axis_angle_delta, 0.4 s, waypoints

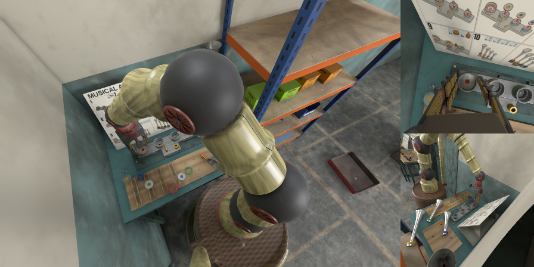R 474 295 69, 12 4 -99, 32 -95 0, 55. Camera 38 168 778, 47 -20 -86, -39 -92 0

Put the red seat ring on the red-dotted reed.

position: -5.0 -1.6 2.1; rotation: -0.99 0.13 0.00 0.1
